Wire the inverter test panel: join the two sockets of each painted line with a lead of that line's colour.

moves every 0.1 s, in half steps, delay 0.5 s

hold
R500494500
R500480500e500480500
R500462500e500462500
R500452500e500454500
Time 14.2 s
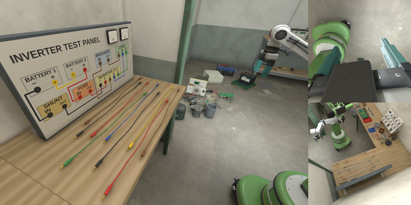C535 R670583455500600500515500599094e718557391

R500456500e500458500
R500466500e500464498
R500482500
hold
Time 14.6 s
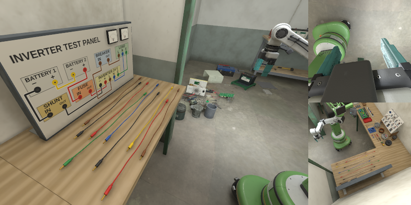C535 R670579455500600500515500599094e718552391

hold
hold
hold
hold
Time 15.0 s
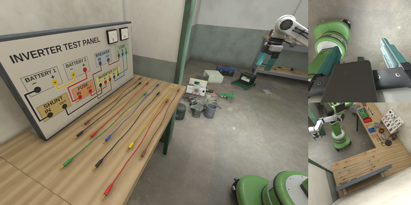C535 R670572455500600500515500599094e717545391

R500504496498500500500
R497522484492498505500
R493550466483494510500
R485578445473492516500
R473600424464490523500e492554458
R460612405457486532500e486564451
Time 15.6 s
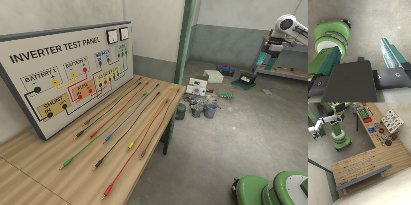C535 R670572455500600500515500599094e717545391

R442614387453484540500e479574444
R423610372452484550500e468582436
R404594364451484556500e458584433
R388574363453484560500e448584434
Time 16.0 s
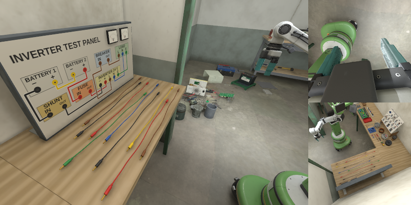C535 R668584447491598485510516598094e716554385

R378552370457486564500e441580439
R373526380462488568500e435572441
R377504396465492565500
R384488414471494561500
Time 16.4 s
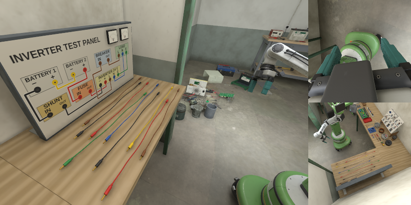C535 R654608422466580451488548587094e710571372

R398478432477496554500
R415474449482498546500
R435474465485498535500
R456480478490500525500
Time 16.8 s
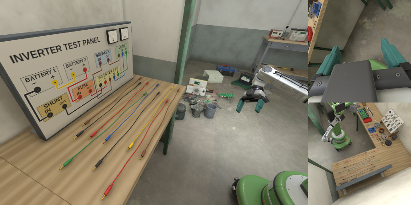C535 R628618395443539428454558567094e697586359

R477488488495500512500
R494496497498500504500
hold
hold
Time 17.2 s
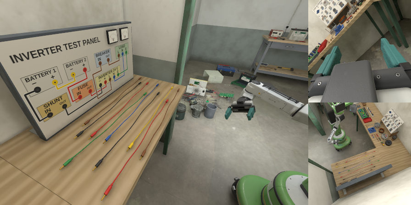C535 R608613382437504422432546557094e685594354

hold
R500498500
R498498498
R494500495
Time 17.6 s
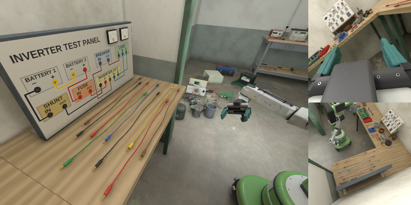C535 R603611379437496422428542555094e683595353

R485500491498500502500e487506491
R477498488e481510488
R471496484496500502500e479510488
R464494481496500504500e477510488
R456492478496500504500e471512486
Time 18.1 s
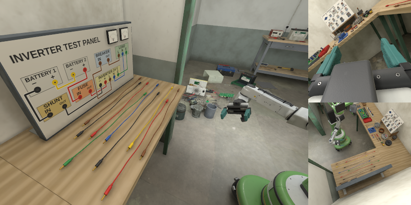C535 R603611379437496422428542555094e683595353

R448488476496500504500e467512485
R442484477497500506500e463514485
R436480475499500508500e457514488
R430474474499500508500e453514488
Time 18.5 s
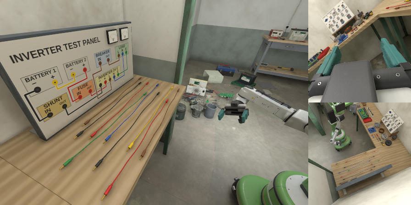C535 R597610376437492422427542555094e678597350

R424466474499500508500e447512488
R420460477499500508500e443512493
R416452481501500510500e440510497
R414444483503500512500e436508501
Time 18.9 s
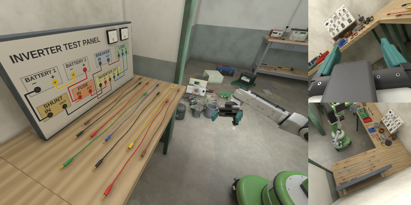C535 R584607371438488422425540553094e670600347

R412436485505500512500e434506508
R415430489507500511500e433504514
R417422493509502513500e433500518
R419418497511502513500
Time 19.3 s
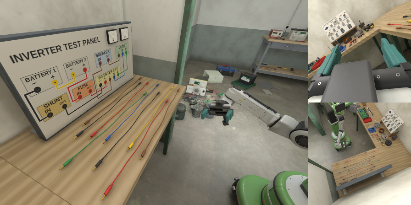C535 R567599366439484422423535553094e658603346

R424414498513502513500
R430410498517502513500e439490539
R438410501519504512500e444486547
R444412507521504510500e450484554
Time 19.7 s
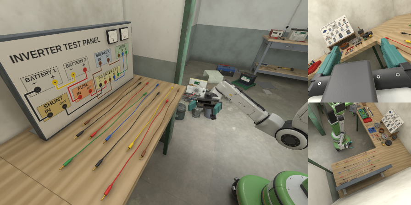C535 R549584363441482421420525554094e644603348

R450414502521504510500e453480560
R458420502523504510500e461476566
R466428501525506508500e470474569
R472436500527506506500e478470572
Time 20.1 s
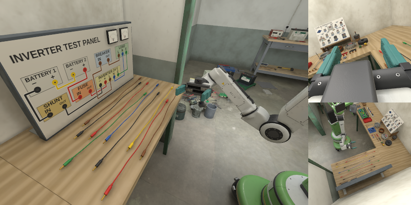C535 R534566363441486420419511558094e630601357

R478446500528506504500e484468574
R482458502528506502500e492464575
R488472501528506500500e504464576
R492484503528508500500e512462575
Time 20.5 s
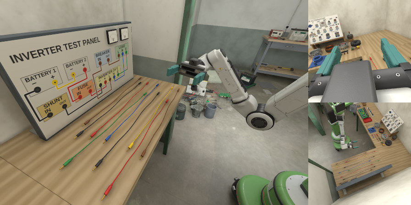C535 R524549364440496420420495560094e622596370

R496496504528508498500e520462573
R501508506526506496500e526460568
R507520507523506492500e532460566
R507530509521508488500e537460561
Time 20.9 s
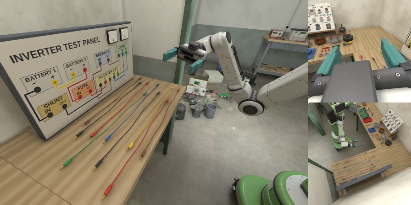C535 R520540364437511424423481561094e620589387

R507538509517512485500e539460555
R509542509510514481500e538462549
R511548509504514478500e538464543
R511550511502516478500e537464539
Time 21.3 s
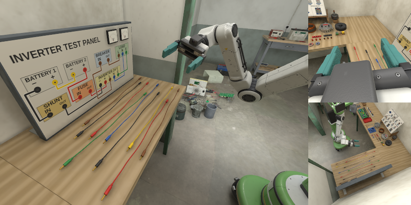C535 R520541365433528431425472560094e625581401

R513552513500516478500e539466535
R517552513500516480500e539468531
R521550512500514482500e536468527
R523548512500514482500e536470523
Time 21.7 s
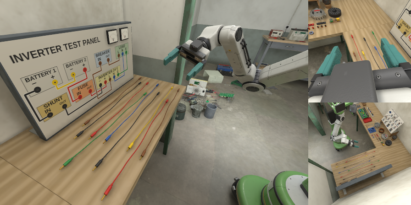C535 R522550367432542440428477565094e633573412

R523546514499514484500e534472519
R523544512499512486500e532476517
R523540512499510486500e527478514
R521534510499510488500e523480512
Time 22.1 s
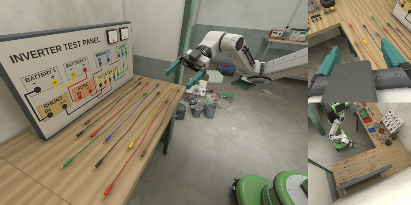C535 R525561370433552448433487573094e641566418

R519528508499508490500e521482510
R517524509499506492500e519488506
R515518507499506494500e514488505
R510514503500504496500e510492503
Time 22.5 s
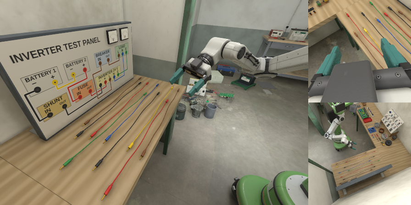C535 R530571372434559453439495579094e648561422

R506508501500502496500
hold
hold
hold
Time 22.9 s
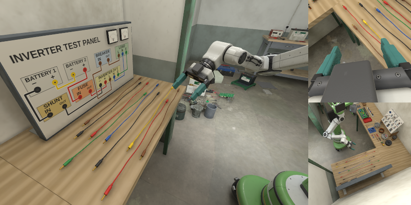C535 R534576374435563457443499582094e652558423

hold
B504502498
B509504496
R498500500 B514506494
B518508492
B522510489
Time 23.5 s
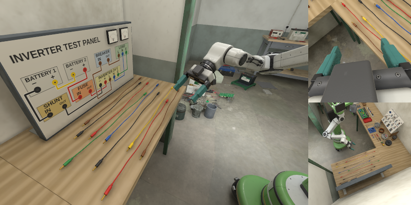C535 R535577374436564457444500583094e653557424

B525511488
B529512486
B533514485
B536516483
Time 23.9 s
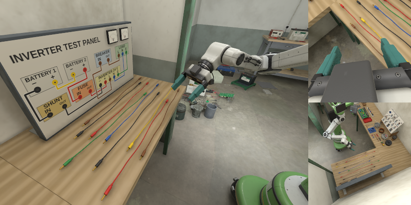C535 R531577376436564458445500584094e648557423

B538517482
B540517481
B542517481
B542518481
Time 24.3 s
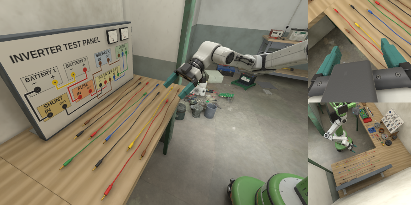C535 R520577381434564461449500586094e639557423

B542518480
B542518480
B542518481
B541518481
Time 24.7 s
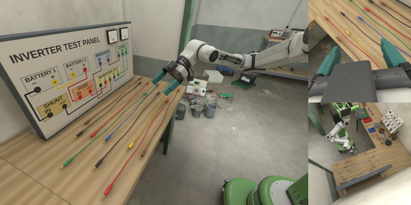C535 R505577387432564464454500589094e626557423

B538517482
B536515483
B533514485
B530513486
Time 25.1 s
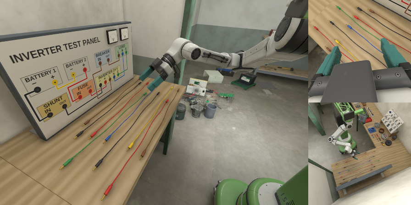C535 R489577396430564469459500591094e612557424

B526512488
B522510489
B518508491
B514506494
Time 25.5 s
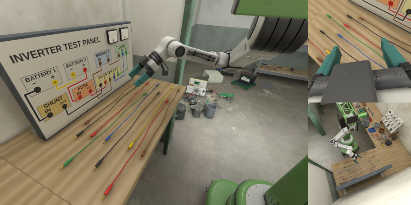C535 R475577404428564472464500593094e600557426

B509504496
B504502498
hold
hold
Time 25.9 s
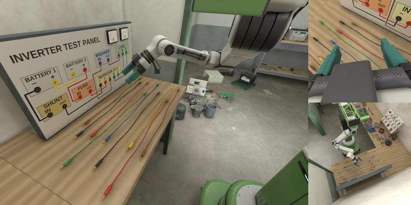C535 R466577410427564475468500595094e593557427

hold
R483514489502492496460
R466528477503482492460
R451544466505474488460
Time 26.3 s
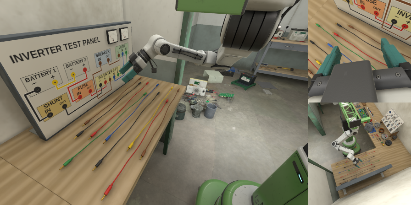C535 R464577412427564476468500595094e591557428

R444550459507470485500
R440556455507466487500
R438556455507464489460
R436558457507464491460
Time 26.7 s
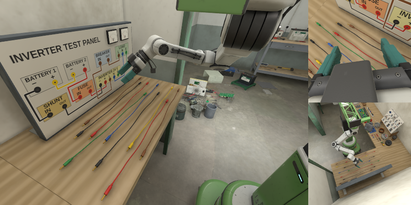C535 R460580409431566472463500593094e586556430

R434560455507464493460
R432564454505464494466
R430566454506464496500e382494480
R430566456506464496500
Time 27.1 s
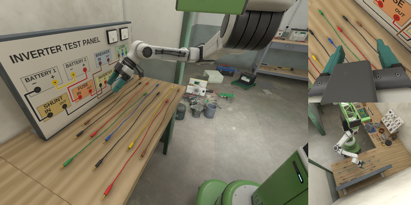C535 R448592400446574460441500581067e565552436

R434564459508464497500
R447556464506470497500
R462546475506476497500
R477530486506484499500
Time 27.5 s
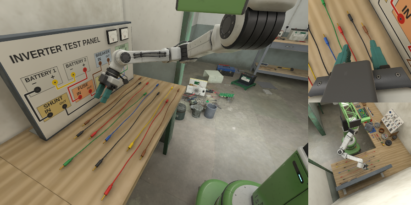C535 R433606391462578451422501562038e540550434

R487518493504490500500
R496508498
R498502500
hold
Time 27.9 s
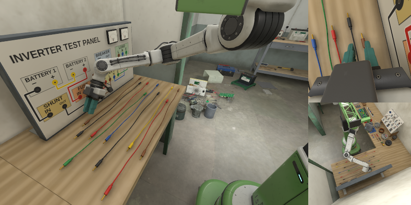C535 R421618383475581447410501543024e519551424

hold
hold
hold
hold
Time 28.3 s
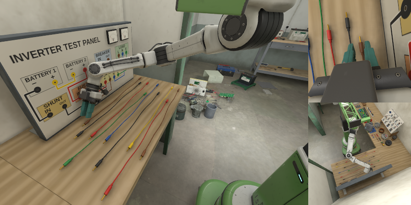C535 R420621382478582447408500538024e516552422

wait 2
R500518502500498500494
R502536502
R502538500e495510488
R500528500
R500518500
R500512498
R500504500
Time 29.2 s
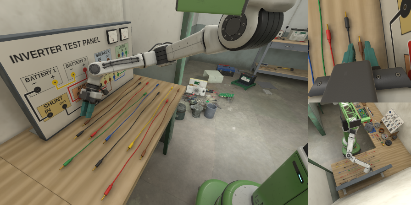C535 R420623383478582447407500538024e515553421

hold
R502500502502500500482
hold
R500498500
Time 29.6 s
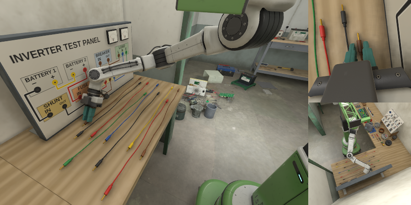C535 R420629383478582447407500538018e514554419

hold
hold
hold
R500500500
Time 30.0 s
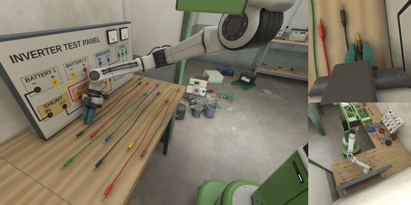C535 R420629383478582447407500538018e514554419

hold
hold
R500484500
R502470502500504500500
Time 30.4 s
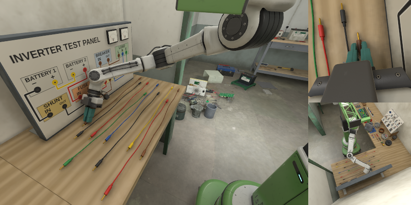C535 R420629383478582447407500538011e514554419

R505464508500514500500
R509466511498524500500
R514460521498532500500
R519452531500536500500e558486539
R523444536500538500500e560482539
R525440540500536500500e563484535
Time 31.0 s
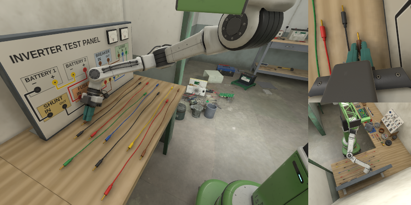C535 R420625383477582448408500540011e517553422

R530438542498536500500e563486531
R530438544498538500500
R532438541500538500500
R531438539500536500500
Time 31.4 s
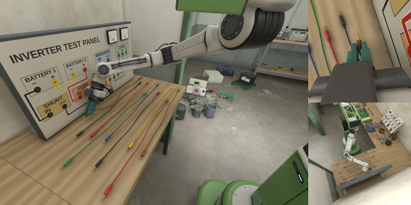C535 R423616388465582455420500560011e529551429

R531440537500536500500
R531444537500536500500
R529450536500538500500
R525452538500538500500
